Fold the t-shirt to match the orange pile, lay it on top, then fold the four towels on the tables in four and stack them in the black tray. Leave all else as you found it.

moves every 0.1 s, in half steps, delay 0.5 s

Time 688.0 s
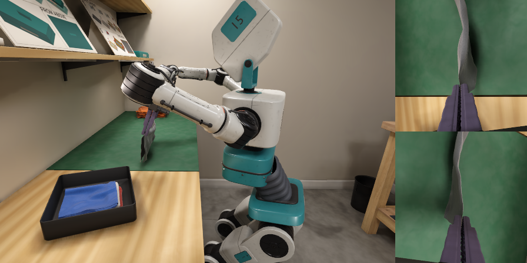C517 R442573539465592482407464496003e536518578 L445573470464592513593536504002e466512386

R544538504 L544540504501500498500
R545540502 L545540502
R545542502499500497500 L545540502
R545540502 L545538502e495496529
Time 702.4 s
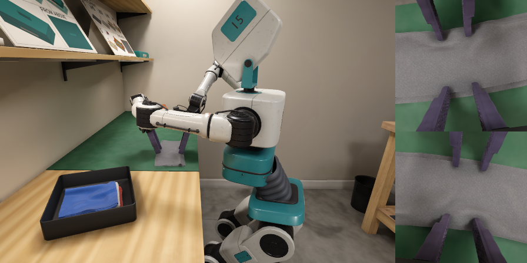C517 R480607506472596499495500600042e531505564 L454607505533594502505500400040e458544434

hold
R497504501
hold
L503508499
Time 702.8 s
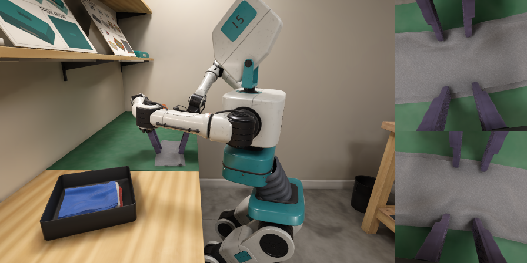C517 R480607506472596499495500600042e530505565 L454607505533595502505500400040e458544434

R497504501499500502496 L503508499500500500494
hold
R500504500500500500494 L503508499499500497495
hold
R498506499500500500495 L502508501500500500494
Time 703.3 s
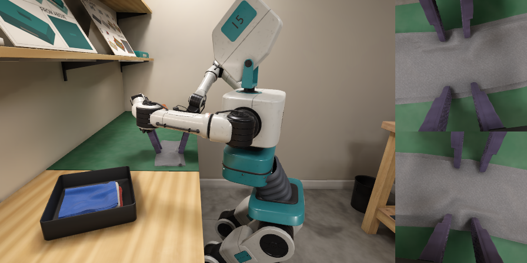C517 R480607506472596499495500600035e530505564 L454607505533594502505500400036e458544434

L502510501
R500506500500500500494 L501510498500500500495
hold
R500506500498500499494 L501510498498500499494
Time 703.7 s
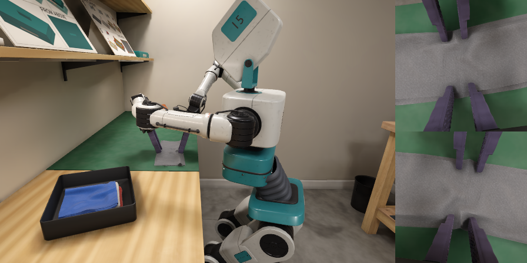C517 R480607507472596499495500600026e531505565 L454607505533594502505500400027e458544434

hold
R500506500500500500494 L500510500498500499494
R500506500500500500494 L500510500500500500494
hold
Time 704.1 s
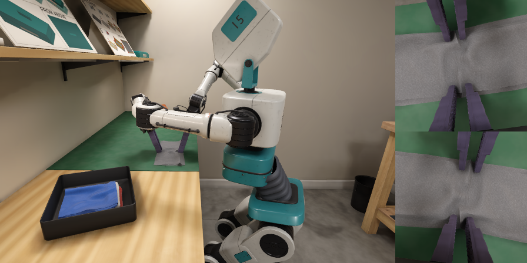C517 R480607506471596499496500600017e530505564 L454607506533594502505501400017e458544433

L502512501
hold
R498508499 L500510500499500497490
hold
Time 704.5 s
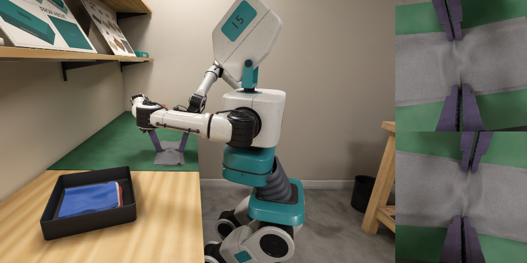C517 R480607506471596499496500600003e531505565 L454607505533594502505500400006e458544434

R500506500
hold
hold
R498508499
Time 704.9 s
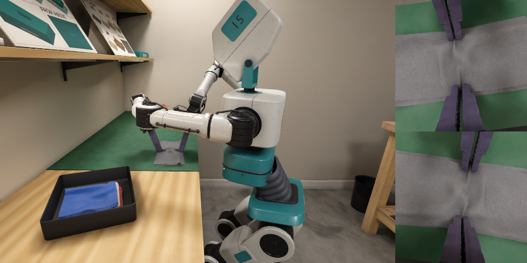C517 R480607506471596499496500600003e531505565 L454607505533594502505500400004e458544433

hold
hold
hold
R500506500 L501512503
hold
R497508501
L501510503
hold
R500506500
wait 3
R497508501
